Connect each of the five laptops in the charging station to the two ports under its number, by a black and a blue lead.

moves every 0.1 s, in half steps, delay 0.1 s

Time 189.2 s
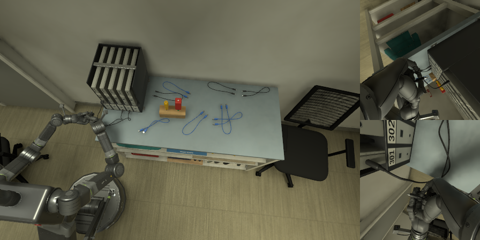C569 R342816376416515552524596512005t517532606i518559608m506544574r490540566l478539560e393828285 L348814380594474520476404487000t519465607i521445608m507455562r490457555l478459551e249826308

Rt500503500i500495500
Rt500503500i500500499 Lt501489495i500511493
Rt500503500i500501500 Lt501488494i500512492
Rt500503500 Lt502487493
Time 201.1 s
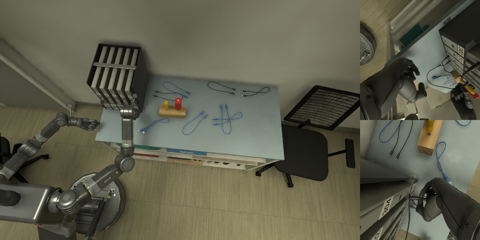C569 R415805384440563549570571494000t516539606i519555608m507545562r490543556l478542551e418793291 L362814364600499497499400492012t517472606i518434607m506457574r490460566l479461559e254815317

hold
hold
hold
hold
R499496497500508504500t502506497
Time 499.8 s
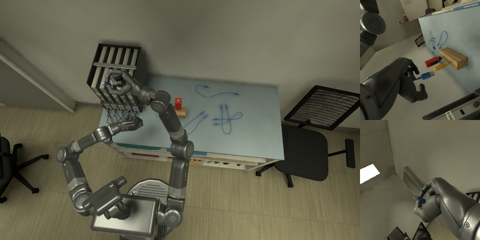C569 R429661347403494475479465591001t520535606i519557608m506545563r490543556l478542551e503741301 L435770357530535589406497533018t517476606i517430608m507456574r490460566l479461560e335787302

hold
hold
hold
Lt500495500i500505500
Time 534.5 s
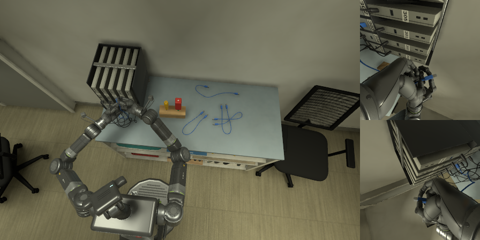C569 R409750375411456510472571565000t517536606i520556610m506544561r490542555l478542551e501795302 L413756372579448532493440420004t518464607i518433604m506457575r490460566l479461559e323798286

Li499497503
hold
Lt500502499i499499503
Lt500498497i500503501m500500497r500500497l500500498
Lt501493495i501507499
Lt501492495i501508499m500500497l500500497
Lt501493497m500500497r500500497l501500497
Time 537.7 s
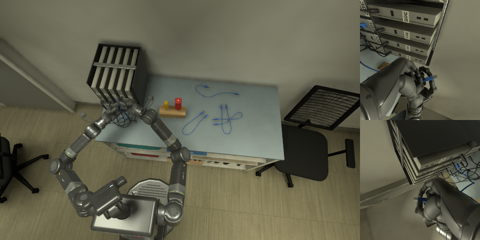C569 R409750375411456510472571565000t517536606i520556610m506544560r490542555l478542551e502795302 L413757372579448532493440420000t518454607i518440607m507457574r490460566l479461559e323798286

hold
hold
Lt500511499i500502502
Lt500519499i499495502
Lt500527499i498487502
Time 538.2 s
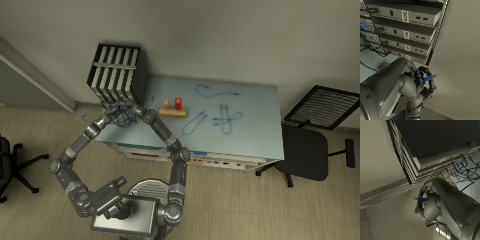C569 R409750375411456510472571565000t517536606i520556609m506544561r490542555l478542551e502795302 L413756372579448531492441420002t517466606i519441606m507457574r490460566l479461559e323798286

Lt500525500i498483502
Lt499509500i497484503
Lt499498501i497486504
Li497487505
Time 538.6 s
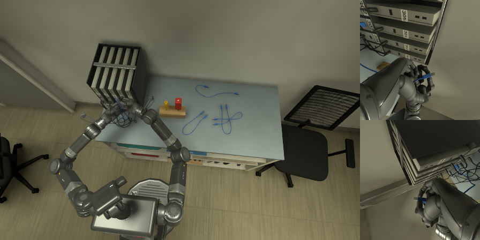C569 R409751376411456510473571565000t517536606i520556610m506545562r490543556l478542551e502795302 L413756371579448531492441420020t516479607i518432604m507457574r490460566l479461559e323798286

Lt500496500
Li497488506
hold
Li497489506
Li497489506
L510496498
L500504496i497489506
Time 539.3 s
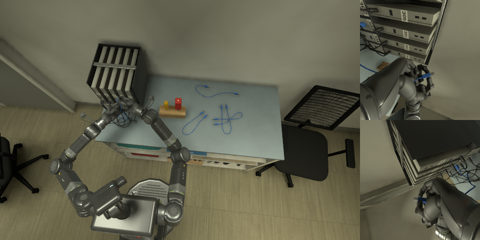C569 R409751376411456510473571565000t517536606i520556610m506545562r490543556l478542551e502795302 L413756371579448532493441420018t517476606i517430606m507457574r490460566l479461559e323798286

L487512491e492512485
L473522488i498490505e486516472
L469524486e482514466
R498494495499500502500 L477514488i499499501
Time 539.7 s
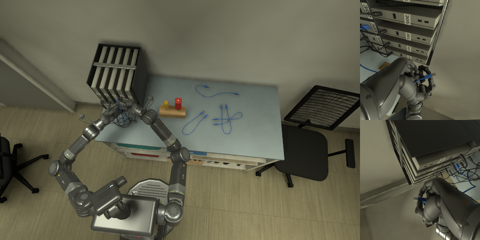C569 R407751375411456509472571565000t517536606i520556610m506545563r490543556l478542551e501796302 L409759369579447531492441420023t517476606i515420612m507457574r490460566l479461559e320800281

Rt502510495i500489493 L490506493i501508497
Rt501506497i499492495r500501500 Li502510496
hold
Ri502492495 Li501504498
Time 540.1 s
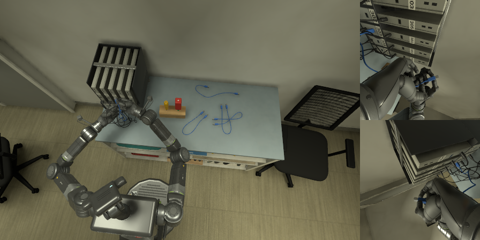C569 R407751375411455510471571564001t517535607i518556609m506545563r490543556l478542551e501795302 L407760368579447530492441420019t517477606i516428609m507457574r490460566l479461559e319800280

hold
hold
hold
R521498495506506501500 L518496492508492511500e522532510
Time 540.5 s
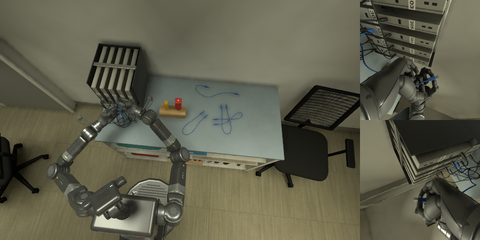C569 R407751375411455510471571564001t517535606i519556609m506545563r490543556l478542551e501795302 L407760368579447530491441420018t517476606i517430608m507457574r490460566l479461559e319800280

R543498491513514500500 L536496488516484522500e550562520
R575500488522524501500 L560494482527474535500e590594532
R596496486530530500500 L574490481532468542500e618598538
R606498484533534502500 L586492483528468537500
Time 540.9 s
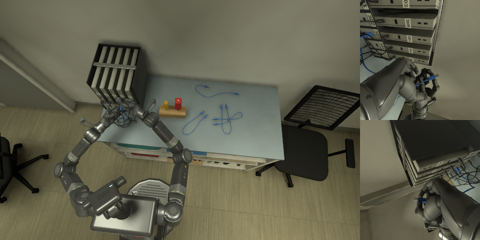C569 R417751374412454515479564574001t517535606i519556609m506545563r490543556l478542551e510801298 L414760367583456534510451413018t517476606i517430608m507457574r490460566l479461559e333814285

R604498483533534502500 L594496489522474527500
R583500485527528501500t502508497 L588500497512486516500
R560498489520520501500t502507497 L570502501
R531496494511510501500t502508496i501491494 L540500501
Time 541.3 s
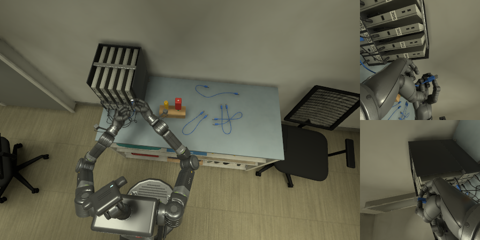C569 R435751372416450523495548588001t517535606i519556609m506545563r490543556l478542551e517811291 L431760366585466541529466411018t517476606i517430608m507457574r490460566l479461559e352822292

Rt501507497i501492495
hold
hold
hold
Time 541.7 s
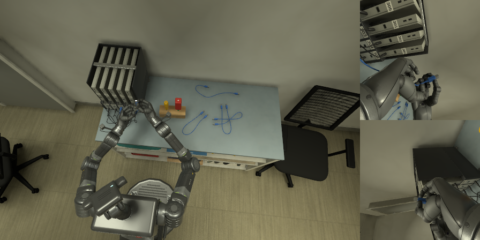C569 R437751371417449524498545589001t517535606i519556609m506545563r490543556l478542551e517812290 L434761366585466541529466411018t517476606i517430608m507457574r490460566l479461559e355822292

L501498498
hold
R499498497 L500498500
hold
hold
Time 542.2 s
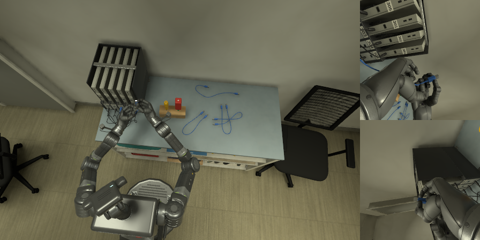C569 R437751371417449524498545589001t517535606i519556609m506545563r490543556l478542551e517812290 L434761366585466541529466411018t517476606i517430608m507457574r490460566l479461559e355822292

hold
L518490505498490504500e529496518
L535484512496482507500e557490533
L544480515
L536484513
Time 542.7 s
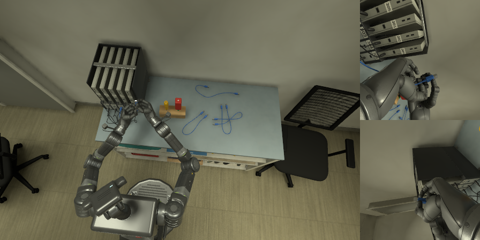C569 R437751371417449524498545589001t517535606i519556609m506545563r490543556l478542551e517812290 L439759368582469548537465414018t517476606i517430608m507457574r490460566l479461559e362821297

L520490509500498500500
L510492503
L504496500
hold
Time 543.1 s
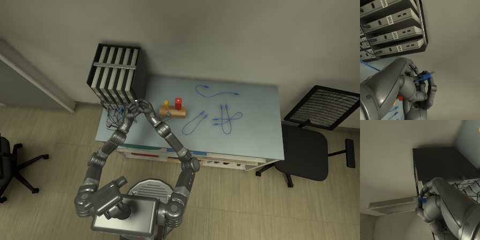C569 R437751371417449524498545589001t517535607i519556609m506545563r490543556l478542551e517812290 L442758370582469549538465414018t517476606i517430608m507457574r490460566l479461559e366820298

Rt502508496i502491494
Rt502510496i502490494
Rt502511495i502489493
Rt502513494i502487492 Lt501497500i501505500
Rt501514493i501486491
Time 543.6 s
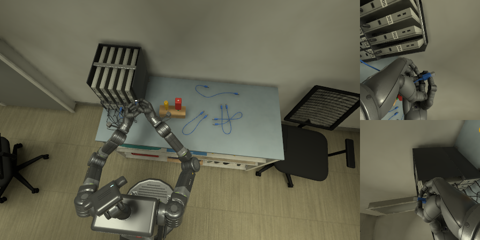C569 R437751371417449524498545589000t517535606i520556609m506545563r490543556l478542551e517812290 L442758370582469548538465414017t517476606i517431608m507457574r490460566l479461559e366820298

Rt502514493 Li500505500
Lt500497500i500505500
Lt500497500i500505500
Lt500497500i501505500
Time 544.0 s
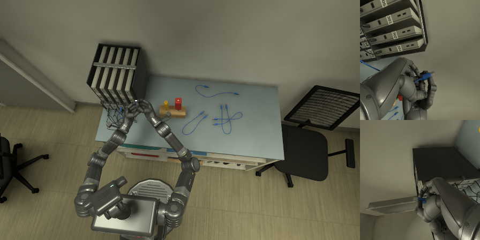C569 R437751371417449524498545589000t517535607i520556609m506545563r490543556l478542551e517812290 L442758370582469548538465414009t517472606i518438608m507457574r490460566l479461559e366820298

Lt500497500i501505500
Lt500497500i501505500
Lt500496500i500505500
Lt500496500i500505500
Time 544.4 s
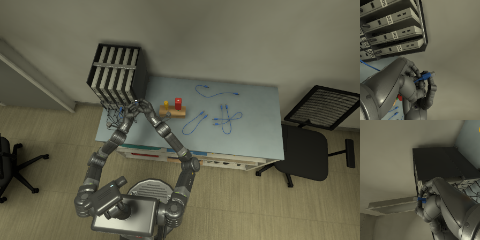C569 R437751371417449524498545589000t517535607i520556609m506545563r490543556l478542551e517812290 L442758370582469548538465414003t517468607i519444608m507457574r490460566l479461559e366820298

Lt500496500i500505500
Lt500496500i500503500
Lt500497500i500500499
Lt501499499i501504498
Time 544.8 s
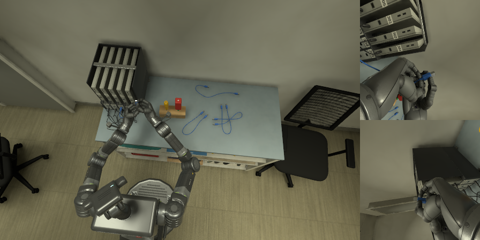C569 R437751371417449524498545589000t517535607i520556609m506545563r490543556l478542551e517812290 L442758370582469548538465414000t517464607i519446609m507457574r490460566l479461559e366820298

Lt501494496i502508495m500500497r500499498l500500498
Lt501490494i502513493r500500497l501500497
L501496498t501489493i502512492m500500497
Rt501512494i501487492 Lt501489494i501512492m500500497r500500497l501499498
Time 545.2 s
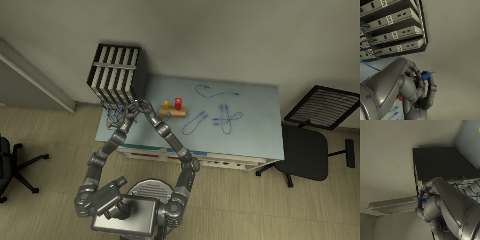C569 R437751371417449523497545589000t517535607i520556609m506545563r490543556l478542551e517812290 L442758370582469549538465414000t518464606i520448608m507457572r490460563l479461557e366820298

Rt502513493i502486491 Lm500500497r500500497l501500498
Rt501509495i500490494 Li502512493m500500497l500500498
Rt501508496i500491495 Lm500500497r500500497l500500498
Rt501510495i502490493 Lm500500497l500500498
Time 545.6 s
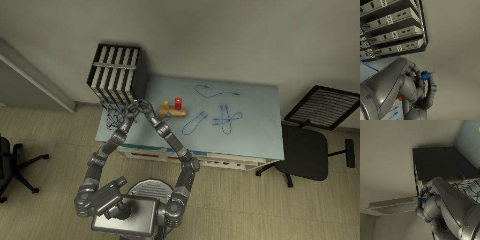C569 R437751371417449524498545589001t517535607i518556610m506545563r490543556l478542551e517812290 L442758370582469548538465414000t518463606i519448608m507457568r490460560l479460555e366820298

Rt501508496i502492495
Lm500500497r500499498l500499498
hold
hold
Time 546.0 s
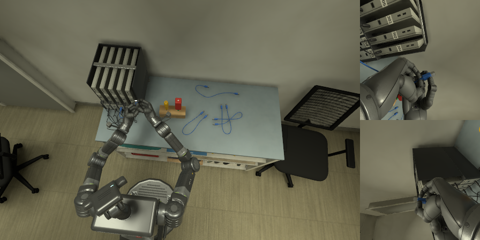C569 R437751371417449524498545589001t517535607i519556609m506545563r490543556l478542551e517812290 L442758370582469549538465414000t518463606i519448608m507457565r491459558l479460552e366820298

Rt500504499i500496498 Lt501489494m500499499r499499499l500499499
Rt499500500i499500500
Rt500499500i500501500
Rt500498500i500502500 Lm500499499r500499499
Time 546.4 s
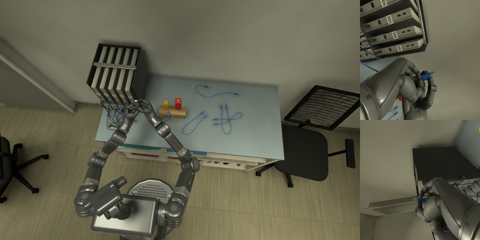C569 R437751371417449524498545589002t517534607i518556610m506545563r490543556l478542551e517812290 L442758370582469549538465414000t518463606i519448608m507456563r490458557l478458551e366820298

Rt500498500i500502499 L499496497
Rt500497501i500503500
Rt500491500i499510499m500499504r500498503l501498502
Rt500491500i499508499m500498507r500499503l500499503
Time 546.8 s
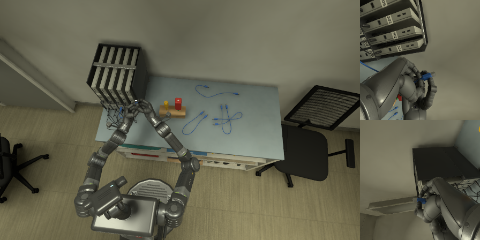C569 R437751371417449524498546589009t517529608i518561609m506545563r490543556l478542551e517812290 L442758370582469548538465414000t518463606i519448608m507455563r490458556l478458551e366820298

Rt500494500m500498507r500498507l501498506
Rt500501499m500500503r500499504l500499504
Rt500504499m500500503
R499498497t500504499m500500504r500500502l500500502
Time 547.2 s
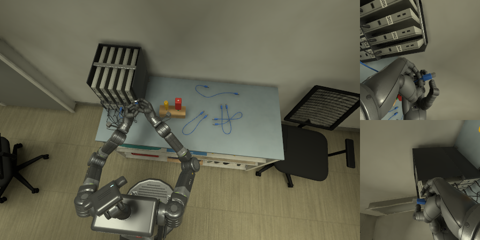C569 R437751371417449524498546589016t517525607i518567608m506543569r490541562l478540556e517812290 L441758370582469549538465414000t518463606i519448608m507455563r490458556l478458551e366820298

R502500496i500499499m500500505e509496500
R507504495m500501505r500500502
R521512491m499501505r500500502l500500501 L496494498
R537524486501502498500 L487486502
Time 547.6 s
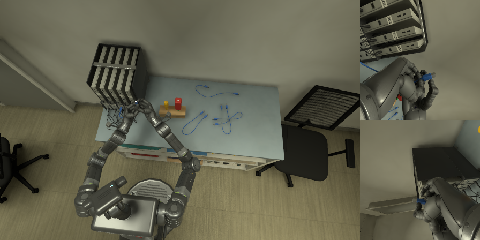C569 R439752371417449524498546589012t517528606i518566607m506544576r490541564l478540558e520812290 L441758370582469548538465414000t518463606i519448608m507455563r490458556l478458551e365820299

R530536478509504487500m499500500 L464492503493502501500
R499548468520508467500m500500498r500499501l501499501 L436506502479504500500e436476497
R462556461530510452500 L410524499466506500500e409472488
R437556462535512444500 L393536497454508501500e399468478
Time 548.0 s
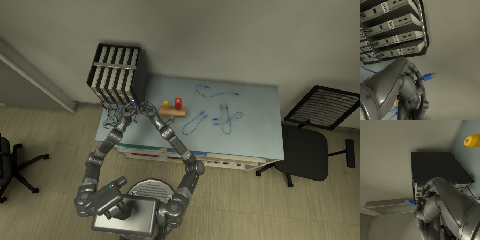C569 R441760367412459523506538592012t517528606i518566607m506544575r490541565l478539559e524815285 L434758371583473550537458417000t518463606i519449608m507455563r490458556l478458551e355817298

R427554463536514442500 L389546495450510500500e399466469
R424550464536514442500 L390548493449510502500
R425550462535514444500 L395550494449510502500
R425548462536514442500 L394548495447512501500
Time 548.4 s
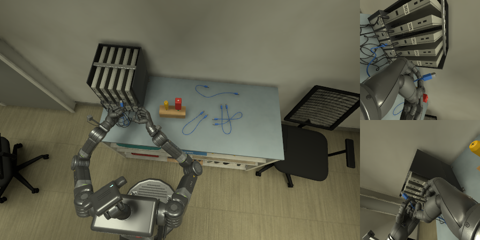C569 R427772360404489525524510597012t517528606i518566607m506544575r490540566l479539560e518819285 L412768370586490551532434432000t518463606i519449608m507455563r490458556l478458551e337811291

R423550461537514443500e457510509 L394550495447512501500
R425550462537514443500 L394548495450512500500
R425550462535514444500 L396548494450510500500
R426548460534514445500 L398548495450510500500
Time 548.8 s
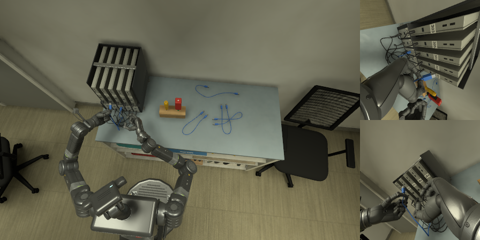C569 R410785353409521537530472591012t517528606i518566607m506544575r490540566l479539560e510821286 L389780370589509544528413460000t518463606i519449608m507455563r490458556l478458551e326804285

R433544464531512451500e450500512 L401546499450510500500
R447536472525510461500 L407546509453510502500
R466520482516506474500 L427540527462508503500
R487508491507502488500 L459532546477504501500
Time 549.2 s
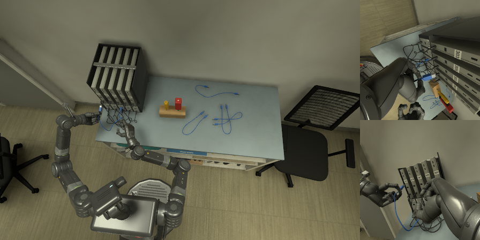C569 R400792348420537547526451583012t517528606i518566607m506544575r490540566l479539560e502821288 L372788370592520535527405484000t518463606i519448608m507455563r490458556l478458551e323798286

L488522557488502501500
L504514556
L507504547
L503500536
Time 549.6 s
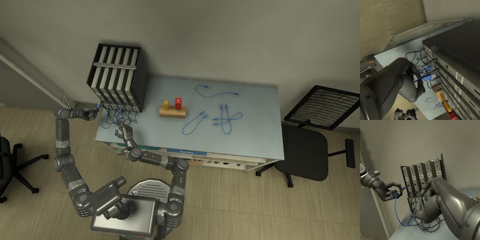C569 R399793348421539548524448582012t517528606i518566607m506544575r490540566l479539560e501821288 L369793381592522531526404491000t518463606i519448608m507455563r490458556l478458551e330795295

L502496522
L503498511
R501498498
hold
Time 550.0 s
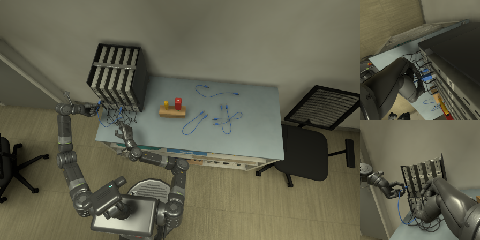C569 R399793348421539548524449582012t517528606i518566607m506544575r490540566l479539560e501821288 L370793385592523531527404491000t518463606i519448608m507455563r490458556l478458551e332794297

L502496496
L502496496499498502500
L503496499495496502500
L501494503492492502500
L503494504490490502500
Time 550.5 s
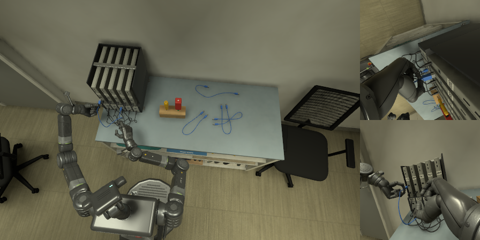C569 R399793348421539548524449582012t517528606i518566607m506544575r490540566l479539560e501821288 L370793385591524533528404493000t518463606i519448608m507455563r490458556l478458551e332793297

L503496504489490503500
L504498502492492502500
hold
hold
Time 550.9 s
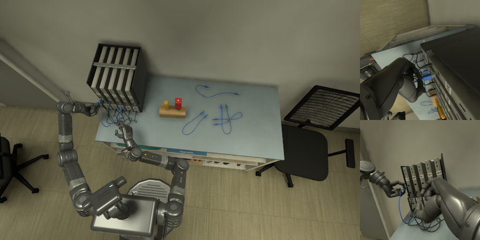C569 R399793348421539548524449582012t517528606i518566607m506544575r490540566l479539560e501821288 L370793386589527537529404501000t518463606i519448608m507455563r490458556l478458551e333792299

hold
hold
hold
L504496497
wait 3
L504496502498500490500
L505496507498500483500
L504498509499500486500
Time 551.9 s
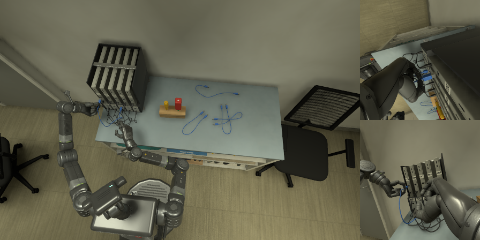C569 R399793348421539548524449582012t517528606i518566607m506544575r490540566l479539560e501821288 L370793387590524537526403501000t518463606i519448608m507455563r490458556l478458551e334792299

L503498506
L503496504
L503496504
L501496503
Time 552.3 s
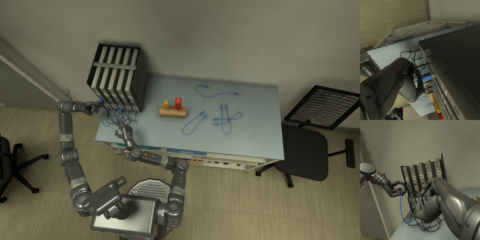C569 R399793348421539548524449582012t517528606i518566607m506544575r490540566l479539560e501821288 L370793389591520536521402501000t518463606i519448608m507455563r490458556l478458551e335792300

L501496503
L499494502
L501494503
L501494507
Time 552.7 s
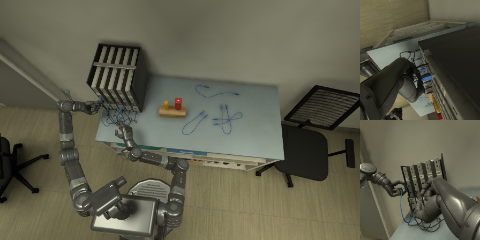C569 R399793348421539548524449582012t517528606i518566607m506544575r490540566l479539560e501821288 L370792389591521536522402502000t518463606i519448608m507455563r490458556l478458551e335791300

L502494510
hold
hold
hold
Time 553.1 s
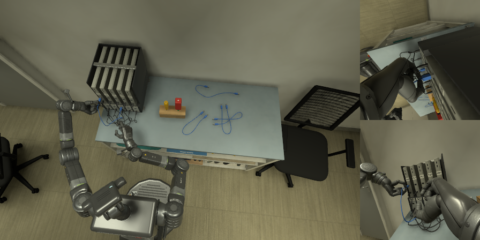C569 R399793347421539548524449582012t517528606i518566607m506544575r490540566l479539560e501821288 L370792390591521537522402502000t517463606i519448608m507455563r490458556l478458551e336790301

hold
hold
hold
hold
